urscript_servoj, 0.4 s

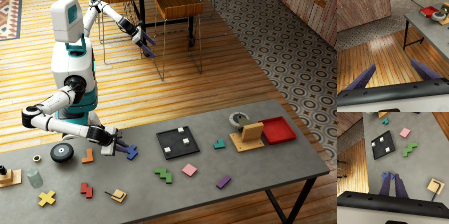R joints 61 129 -67 105 -43 68 -9, 281 -539 1038, 45 32 -84, -22 -87 -45, 15. L joints -49 119 64 126 -104 64 62, 518 226 1086, 66 -10 -74, -14 -99 0, 128. Torso joints 354. Base. Camera 328 -1626 2342, 11 70 -70, 99 -15 0
servoj([1.0659, 2.2583, -1.1718, 1.8284, -0.7519, 1.1921, -0.1606]) # right
rq_move(224) # right
servoj([-0.8471, 2.0844, 1.1118, 2.1980, -1.8215, 1.1118, 1.0778]) # left
rq_move(0) # left
set_torso([0.354])
set_base([0.000, 0.000, 0.0000])

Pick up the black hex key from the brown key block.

servoj([1.0432, 2.2015, -1.2553, 1.4683, -0.7122, 1.4405, -0.2836]) # right
servoj([-0.8472, 2.0857, 1.1117, 2.1979, -1.8222, 1.1128, 1.0793]) # left
set_base([0.000, 0.000, 0.0001])
